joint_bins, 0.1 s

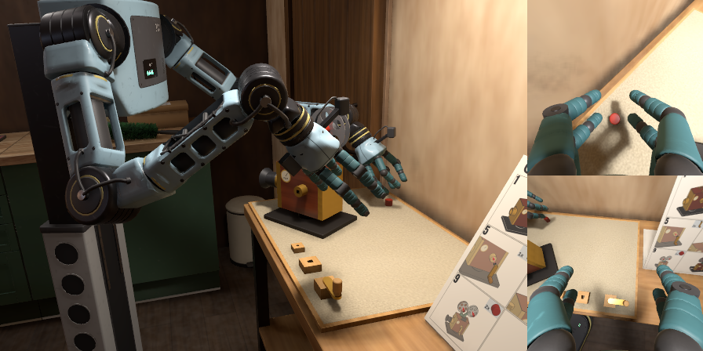R joints 7 24 12 116 42 -89 71, 521 -301 211, 58 27 -77, 42 -91 0, 110, tips 19 -63 131, 19 63 131, -19 63 131, -19 -64 131. L joints 44 12 -38 54 40 -47 79, 685 109 72, 56 -31 -77, -49 -87 0, 37, tips 19 27 131, 19 -26 131, -19 -26 131, -19 26 131. Torso joints 828. Base. Camera 446 -983 456, -9 95 -31, 100 8 -5

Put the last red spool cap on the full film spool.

128 128 128 128 128 128 128 252 128 128 128 128 128 128 128 128 128 128 128 128 127 127 128 124 129 132 126 83 128 128 128 128 128 128 128 128 128 128 128 128 128 128 128 128
